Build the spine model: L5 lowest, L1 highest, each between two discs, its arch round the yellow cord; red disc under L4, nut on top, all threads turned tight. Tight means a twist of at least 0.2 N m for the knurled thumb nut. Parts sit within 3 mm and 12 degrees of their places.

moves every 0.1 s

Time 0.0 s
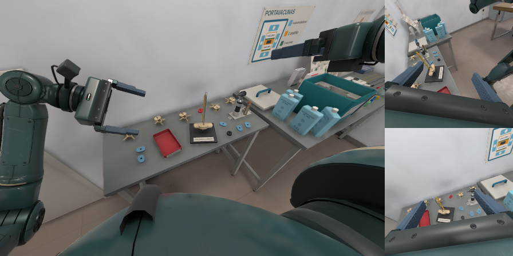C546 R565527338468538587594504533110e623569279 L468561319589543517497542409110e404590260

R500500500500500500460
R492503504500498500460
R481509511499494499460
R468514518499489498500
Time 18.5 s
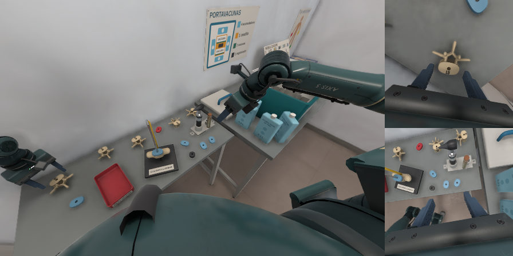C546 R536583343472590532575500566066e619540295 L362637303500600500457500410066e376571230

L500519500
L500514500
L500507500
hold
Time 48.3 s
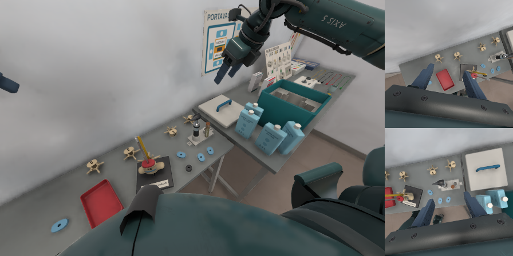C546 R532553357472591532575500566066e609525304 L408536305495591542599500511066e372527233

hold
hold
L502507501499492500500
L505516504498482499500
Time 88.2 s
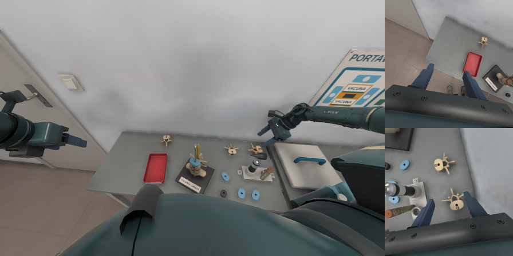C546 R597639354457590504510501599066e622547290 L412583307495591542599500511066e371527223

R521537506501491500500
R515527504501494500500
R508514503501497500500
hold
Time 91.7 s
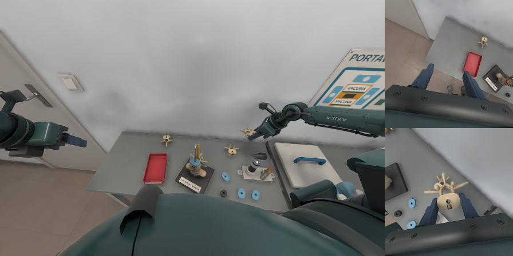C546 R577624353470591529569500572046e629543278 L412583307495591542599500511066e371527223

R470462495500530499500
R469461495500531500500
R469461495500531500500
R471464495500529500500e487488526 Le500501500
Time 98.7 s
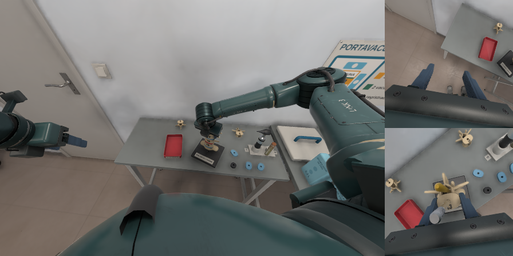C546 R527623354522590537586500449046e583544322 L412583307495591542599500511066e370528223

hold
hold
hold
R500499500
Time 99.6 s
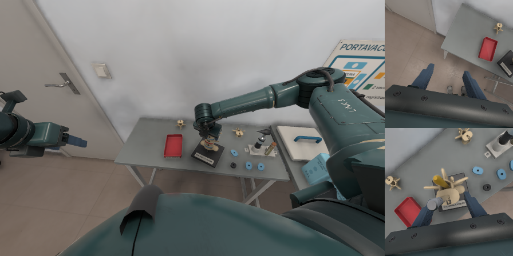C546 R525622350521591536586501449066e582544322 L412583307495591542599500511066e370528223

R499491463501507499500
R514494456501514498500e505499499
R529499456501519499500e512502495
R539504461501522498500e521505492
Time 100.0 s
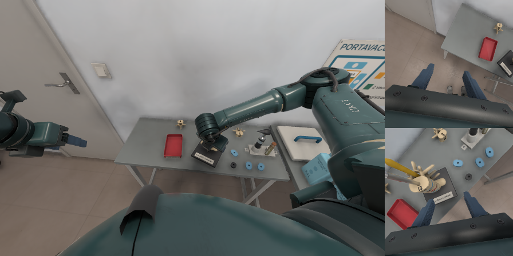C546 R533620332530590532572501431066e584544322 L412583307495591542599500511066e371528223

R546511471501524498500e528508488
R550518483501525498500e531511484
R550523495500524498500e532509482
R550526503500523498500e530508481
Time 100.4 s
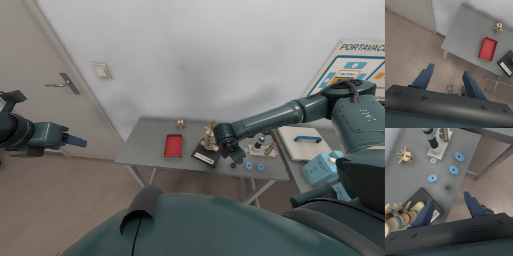C546 R554629326541589520543500410066e597548315 L412583307495591542599500511066e370528223

R549527507500522498500e525507482
R547527507501521499500e522504483
R547527506500521499500
R547526507500521498500
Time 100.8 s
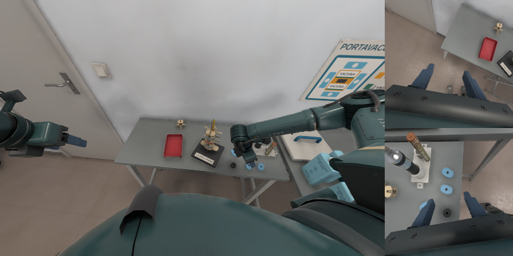C546 R573639328547588507516500401066e607550307 L412583307495591542599500511066e371528223

R547527507500522498500
R545526506500521499500
R537521505500517499500
R526515504500512499500
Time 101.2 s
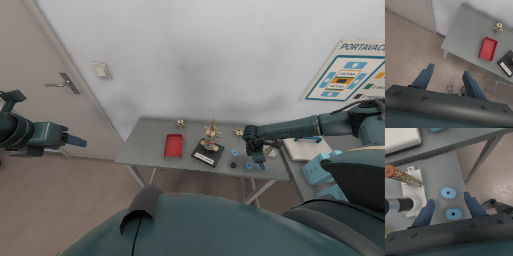C546 R593651331549587491483500401066e612553303 L412583307495591542599500511066e370528223

R514508502500506499500
R504502501501502500500
hold
R499499500500500500500
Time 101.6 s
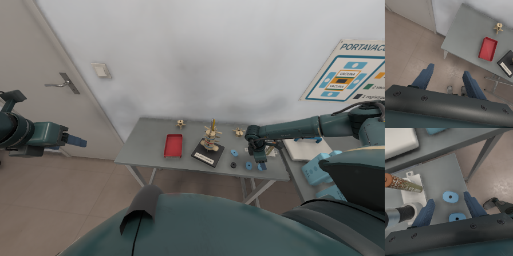C546 R596652331549587490479501402066e612554302 L412583307495591542599500511066e371528223

R500500500
hold
hold
hold
R502509499500500500494
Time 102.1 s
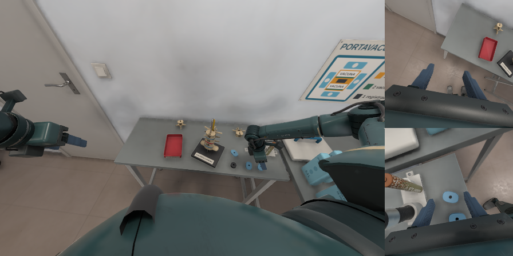C546 R596652331549587490479500402066e612554302 L412583307495591542599500511066e371528223

R504518498
R506522498
R506521498e493507505
R504516499
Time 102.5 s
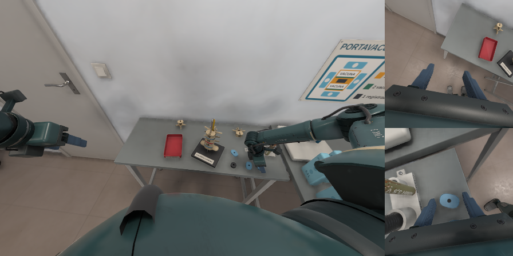C546 R598661330549586490480500402060e609557304 L412583307495591542599500511066e370528223

R503511500
hold
hold
hold
R500501500500500500482
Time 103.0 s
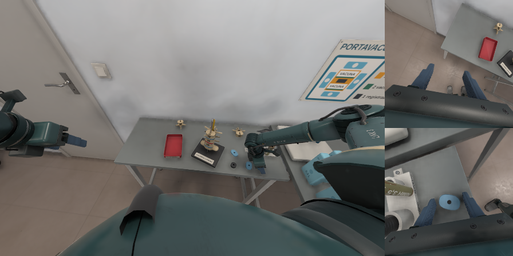C546 R599663330549587490480500402060e609559304 L412583307495591542599500511066e371528223

hold
hold
hold
hold
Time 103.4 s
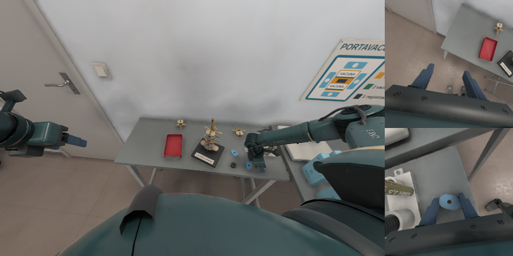C546 R599663331549586490480501402045e609559304 L412583307495591542599500511066e371528223

hold
R500500499499500500496
hold
hold
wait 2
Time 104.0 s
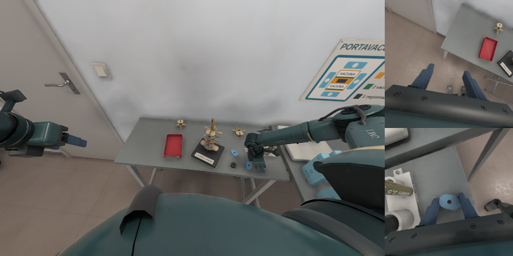C546 R599663330549586490480500402045e608559304 L412583307495591542599500511066e371528223

R498487500500499500505
R494473500500496500500
R483464500501488500500
R471460498500480500500
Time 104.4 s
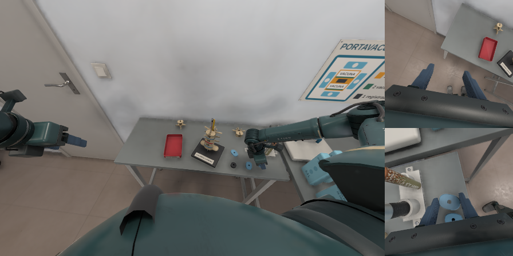C546 R593651330550587497492501400045e612554302 L412583307495591542599500511066e370528223

R465459498500476500500
R464460498500475500500
R464461498500475500500e497486505
R463461498500475499500
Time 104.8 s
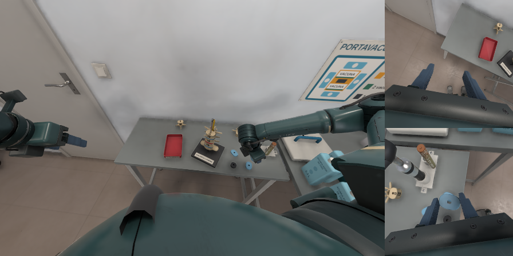C546 R577634329547587515529501404045e613549302 L412583307495591542599500511066e370528223

R463461497500476499500
R462461497500476500500
R462462498500476500500
R461462500500475500500
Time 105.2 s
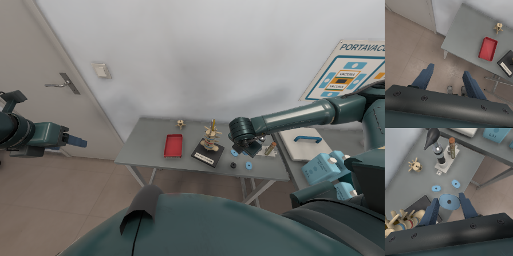C546 R560617328539587531562500421045e609544306 L412583307495591542599500511066e370528223

R460463503500474500500e484481513
R459464508499474500500
R459466515499473500500
R459469522500473500500
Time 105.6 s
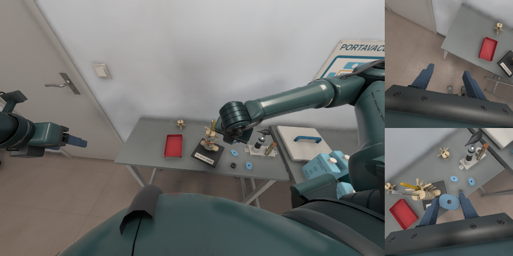C546 R542601333524587544588500452045e602536312 L412583307495591542599500511066e371528223

R461473528500474501500
R463476531500474501500
R471483528500479501500e491490503
R479489523500485500500e492491503
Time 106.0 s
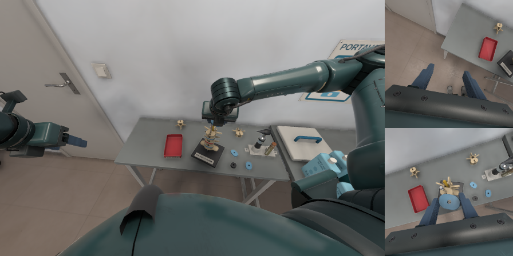C546 R528592346508587549599500484045e597530315 L412583307495591542599500511066e371528223

R489494513500492500500
hold
hold
hold
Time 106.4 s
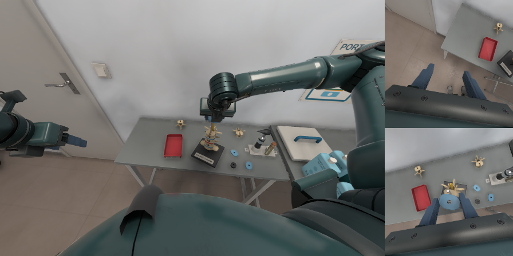C546 R526591348506587550599500489045e596529315 L412583307495591542599500511066e370528223

hold
hold
hold
R501501500
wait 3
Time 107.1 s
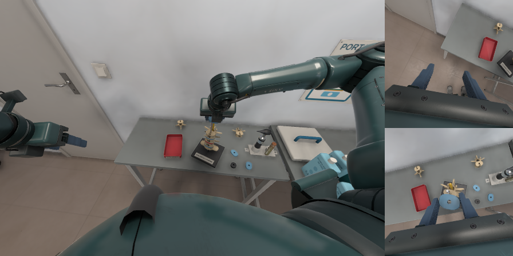C546 R526591348506587549599500489045e596529315 L412583307495591542599500511066e371528223

R500501507
R501502514
R501502516
R501502514
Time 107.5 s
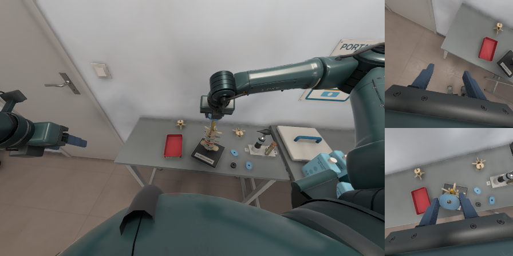C546 R527592353506587549599500489045e596530315 L412583307495591542599500511066e370528223

R500502508
R500504503
R500505501
R500505500
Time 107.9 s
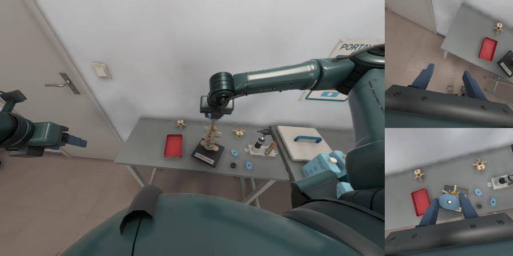C546 R527594355506587550599500489045e596531315 L412583307495591542599500511066e371528223

R500505499
R500505499
R500503500
hold
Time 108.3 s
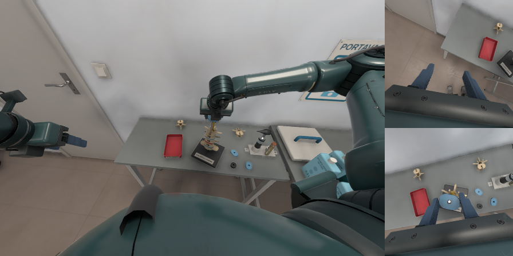C546 R527595355506587549599500489045e596532316 L412583307495591542599500511066e371528223

hold
R500500500
hold
R500506500
R500517500
R500526500500500501500
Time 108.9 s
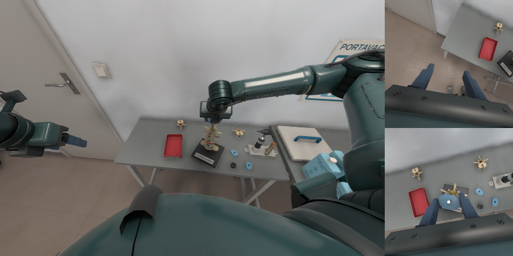C546 R527600355506587549599500489045e595533316 L412583307495591542599500511066e371528223

R500531500e496512503
R500533500e494511504
R499531500
R499525500
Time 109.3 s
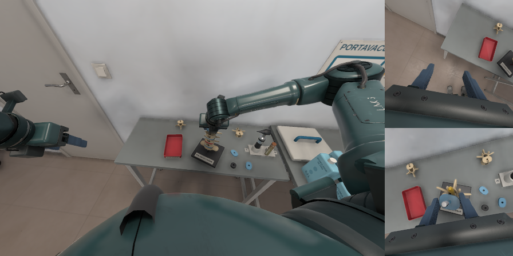C546 R527614355505587549599500489045e593539318 L412583307495591542599500511066e371528223

R500516500
R500509500
hold
hold
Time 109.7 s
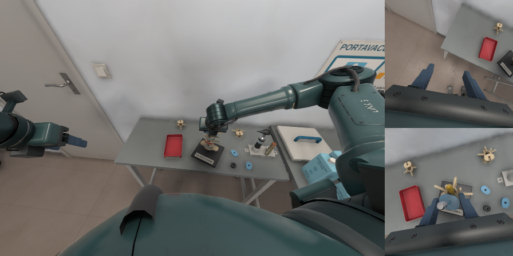C546 R527618355505587549599500489045e592542318 L412583307495591542599500511066e370528223

hold
hold
hold
R500499500
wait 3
R500500500500500500521
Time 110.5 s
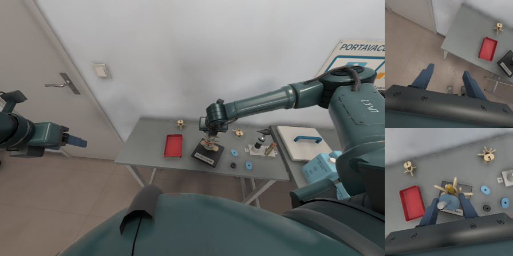C546 R527617355505587550599500489047e593541318 L412583307495591542599500511066e370528223

hold
hold
hold
hold
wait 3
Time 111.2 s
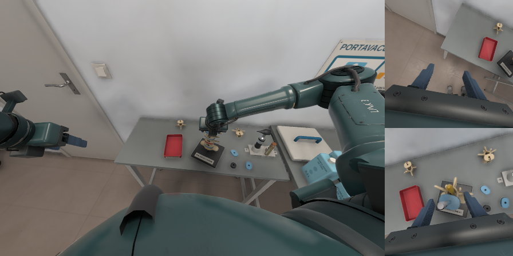C546 R527617355505587550599500489066e593541318 L412583307495591542599500511066e370528223

R499496488
R498489476
R500475476
R504462483498500500500e511480493
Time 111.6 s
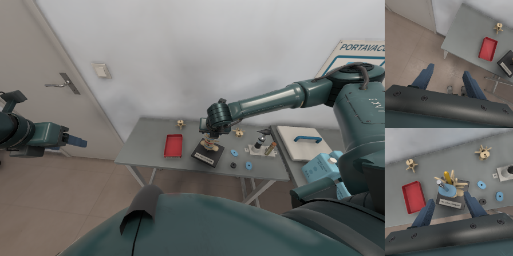C546 R527609346505587549599501489066e594540317 L412583307495591542599500511066e371528223

R507453494497500500500e514476490
R510450503497500500500e514478488
R516453511496500500500e518481485
R523458518496500500500e522486482
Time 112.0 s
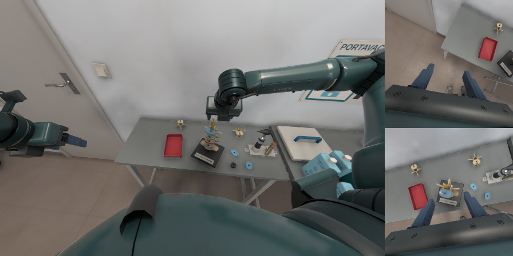C546 R532589348505589545599500489066e601530312 L412583307495591542599500511066e371528223

R530470525496500500500e523493481
R536481530496500500500
R539492533496500500500
R540498533497499501500
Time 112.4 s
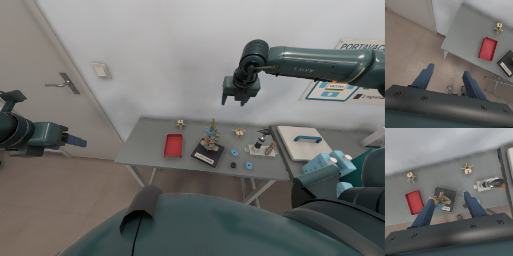C546 R546581360504592540599500489066e610529304 L412583307495591542599500511066e370528223

R541503534497499501500
R540508533497500500500
R538516532497500500500
R535524529497500500500
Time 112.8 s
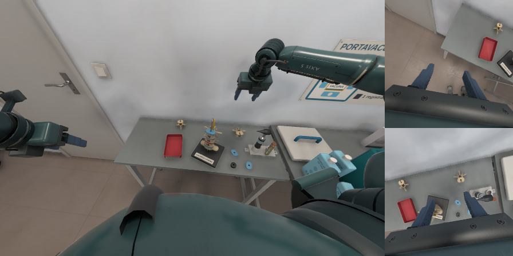C546 R566586375503594535599500489066e614533301 L412583307495591542599500511066e371528223

R530534524497500500500e498506503
R523542519497500501500
R516547514497500501500
R511551509497500500500
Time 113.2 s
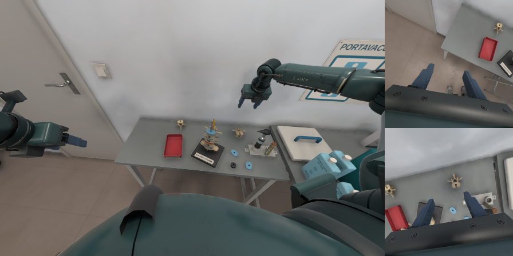C546 R576605383503596529599501489066e612537303 L412583307495591542599500511066e370528223

R508553506497500500500
R506554505497500500500
R505554505497500500500
R505553504497500501500e483517513
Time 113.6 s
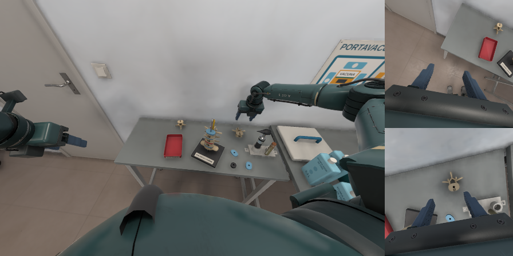C546 R579629385503597524599500490066e607545308 L412583307495591542599500511066e370528223

R505553504497500501500e481521512
R505551504498500501500e480525511
R504543503498501500500e481523508
R504530502499501500500
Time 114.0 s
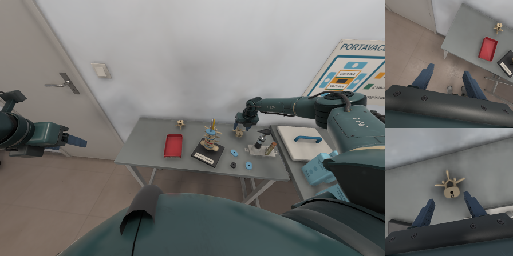C546 R581649387502598521599500489066e598555313 L412583307495591542599500511066e370528223

R502515501
hold
R499500500
hold
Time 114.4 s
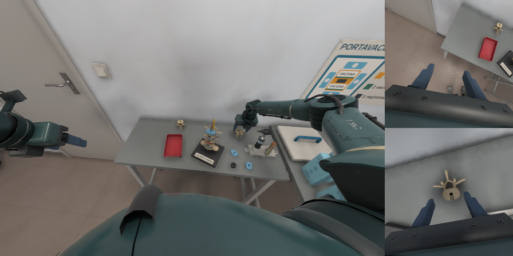C546 R582651387502598521599500489066e596558314 L412583307495591542599500511066e371528223

R501501500
R503508501499500500500
R504515502
R503519502
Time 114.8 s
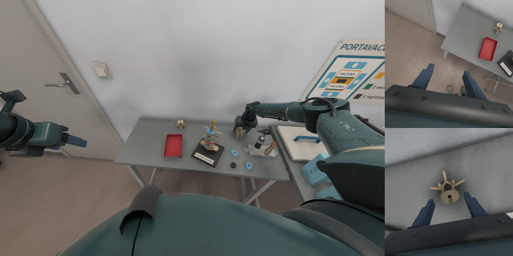C546 R583655387502598520599500489066e594560314 L412583307495591542599500511066e371528223

R501519502
R500516502
R500511501
R500506500
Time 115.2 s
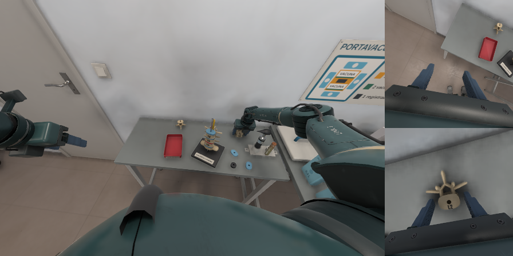C546 R583661388502598520599500490066e590566315 L412583307495591542599500511066e371528223

hold
hold
hold
R500500500500500500475
hold
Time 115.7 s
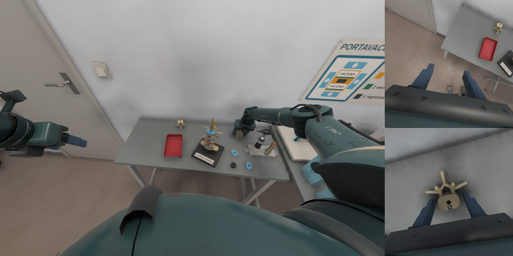C546 R583662388502598520599500489059e589566315 L412583307495591542599500511066e371528223

hold
hold
hold
hold
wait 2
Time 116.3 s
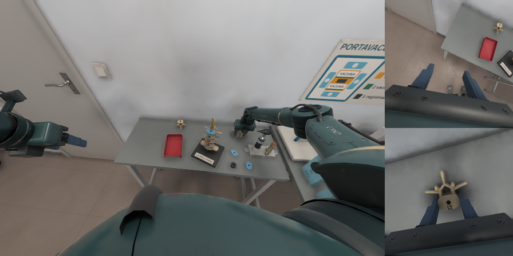C546 R583662388502598520599500489044e589566315 L412583307495591542599500511066e371528223

R499486500500500500495
R498470499
R493457493500503500500
R487453486500505500500
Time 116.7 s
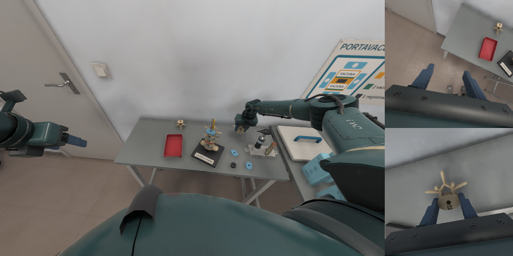C546 R580648386503598521599500486043e596557314 L412583307495591542599500511066e370528223

R483451482500506499500
R481452481499507499500
R480452480499507500500
R480454479499507500500
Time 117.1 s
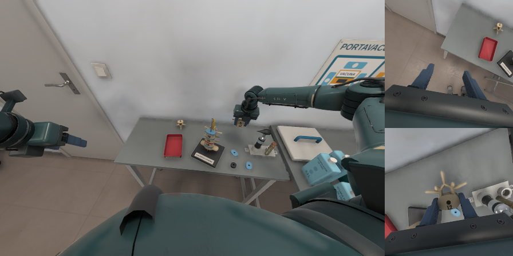C546 R572628377505598520597500476043e606545309 L412583307495591542599500511066e371528223

R479455478500507500500
R477456477500508499500e506480494
R475458474499508499500
R472461472499507500500
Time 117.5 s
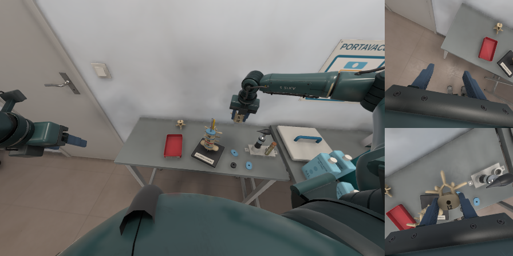C546 R563611368507598520594500466043e609537306 L412583307495591542599500511066e371528223

R471465471499507500500
R470466470499507500500
R468470468499507499500
R467473468500507499500
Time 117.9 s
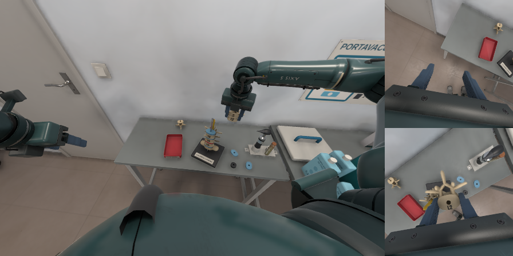C546 R547595353510598519589500455043e608532307 L412583307495591542599500511066e370528223

R473480473500506500500
R480486480499504500500
R490494489499502500500
R496498497
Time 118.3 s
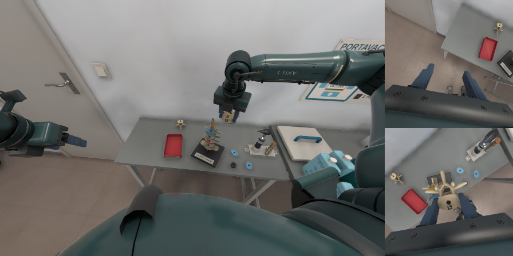C546 R540590346511598518587500450043e604529310 L412583307495591542599500511066e371528223

hold
hold
R493501504
R485501509
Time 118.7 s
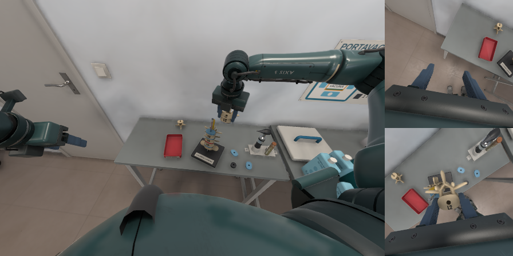C546 R538590348510598518587500450043e602529311 L412583307495591542599500511066e370528223

R477501513500501500500e478494514
R474502514
R478502512
R484502509
